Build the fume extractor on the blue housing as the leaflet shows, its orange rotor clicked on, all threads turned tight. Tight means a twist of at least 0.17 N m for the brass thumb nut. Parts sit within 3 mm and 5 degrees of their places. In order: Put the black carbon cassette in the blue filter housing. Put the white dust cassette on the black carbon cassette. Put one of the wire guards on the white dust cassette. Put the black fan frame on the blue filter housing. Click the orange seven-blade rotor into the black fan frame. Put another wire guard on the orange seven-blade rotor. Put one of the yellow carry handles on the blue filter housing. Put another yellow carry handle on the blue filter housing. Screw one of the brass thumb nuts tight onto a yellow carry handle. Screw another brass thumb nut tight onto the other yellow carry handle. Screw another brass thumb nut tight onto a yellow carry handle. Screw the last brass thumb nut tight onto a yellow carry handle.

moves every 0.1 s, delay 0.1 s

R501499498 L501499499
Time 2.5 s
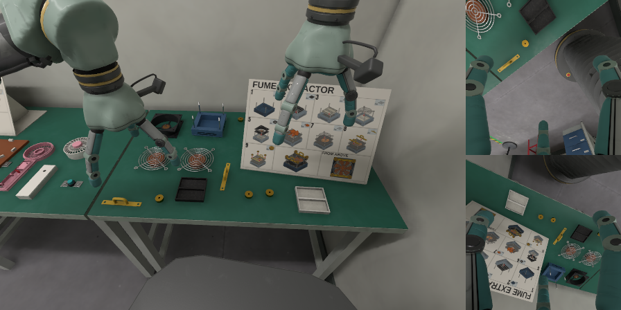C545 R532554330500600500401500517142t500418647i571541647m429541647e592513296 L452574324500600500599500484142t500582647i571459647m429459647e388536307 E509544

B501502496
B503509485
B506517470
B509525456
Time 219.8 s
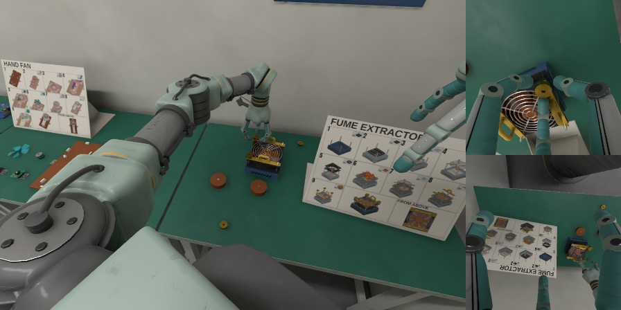C547 R577553303500600500421500562142t500418647i571541647m429541647e613512245 L523637405500600500522500598034t500525646i522487646m478487647e474567354 E538546

hold
hold
Lt500496500i496502500m504502500
hold
Lt500496500i496502500m504502500
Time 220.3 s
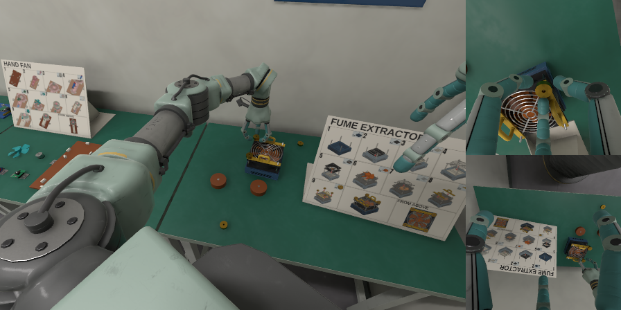C547 R577553303500600500421500562142t500418647i571541647m429541647e613512245 L523637405500600500522500598031t500523646i521488646m480488647e474567354 E538546

Lt500496500i496503500m504503500
Lt500496500i496503500m504503500
Lt500496500i496503500m504503500
Lt500501500i499500500m505503500
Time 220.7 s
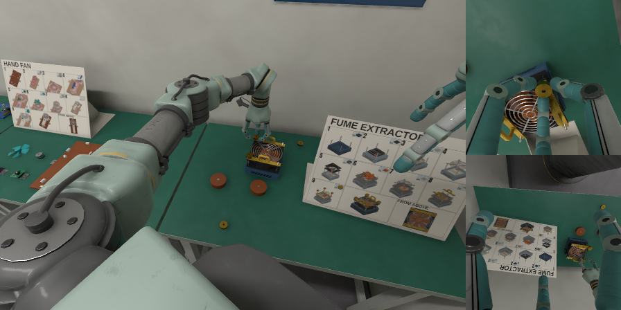C547 R577553303500600500421500562142t500418647i571541647m429541647e613512245 L523637405500600500522500598022t500519647i516491647m484491647e474567354 E538546

Lt500495498i493504497m507504497
Lt500489495i486508492m513508492
hold
L500498498500509500500
L500498498500524500500
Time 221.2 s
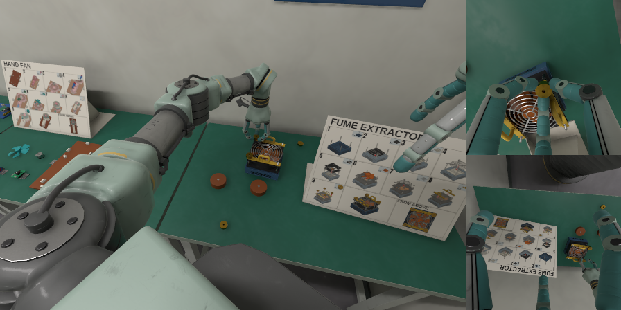C547 R577553303500600500421500562142t500418647i571541647m429541647e613512245 L523637404500600500524500597019t500518646i515491646m485492646e474567354 E538546

L500498498500538500500m513507493
L500498497500546500500i489508494
L501497497500540500500t500490495i489509494m516506492
L500497497500525500500t500488494i488511492m518506490
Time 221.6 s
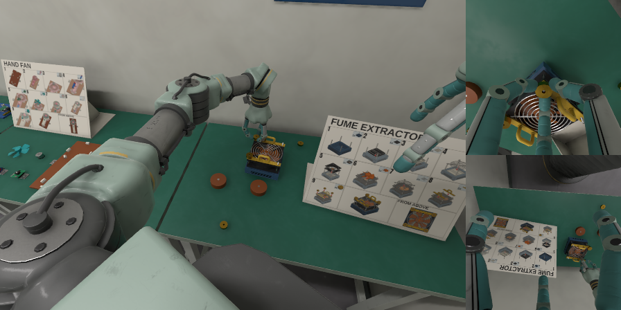C547 R577553303500600500421500562142t500418647i571541647m429541647e613512245 L523637405500600500564500577019t500518646i513490646m484493646e475566354 E538546

Lt500486493i487512491m520507489
L500497497500504500500i486514490m521507489
hold
Lm521506489
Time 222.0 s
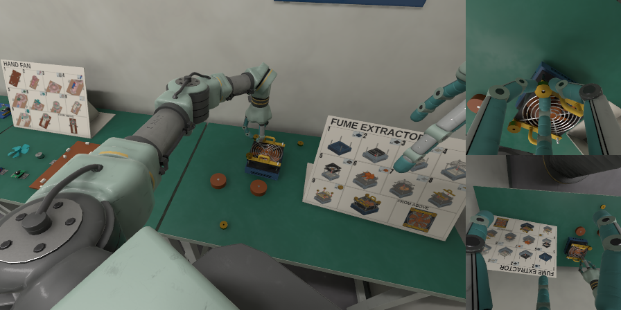C547 R577553303500600500421500562142t500418647i571541647m429541647e613512244 L523637404500600500572500570018t500518646i513490646m484494646e475566354 E538546

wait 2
Li487515490m521505489
hold
L500496497
hold
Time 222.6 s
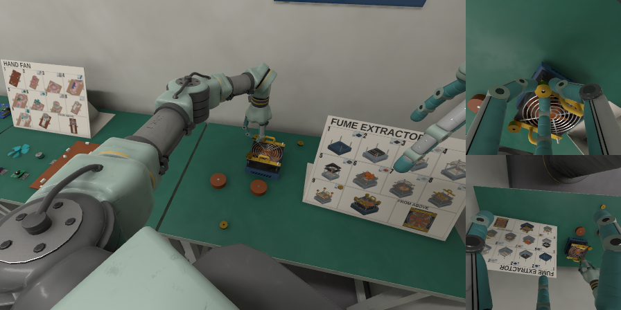C547 R577553303500600500421500562142t500418647i571541647m429541647e613512244 L523637404500600500572500570018t500518646i514491646m485493646e475566354 E538546

hold
L500496497500520500500
L500497497500536500500
L500497497500534500500i487515490m521505489
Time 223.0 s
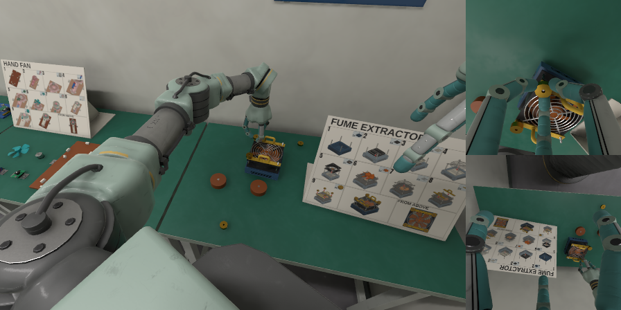C547 R577553303500600500421500562142t500418647i571541647m429541647e613512244 L524637404500600500583500556018t500518646i514491646m485493646e475565354 E538546

L500497497500520500500
hold
Li486517489m520504489
hold
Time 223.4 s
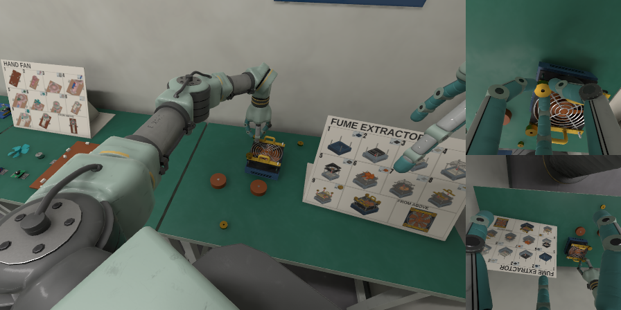C547 R577553303500600500421500562142t500418647i571541647m429541647e613512245 L524637404500600499591500542018t500517646i515490646m485494646e475565354 E538546

Lm520503489
L499496498501511500500
L499496498501528500500
L499496498500534500500i486518489m521502490
L499496498500525500500
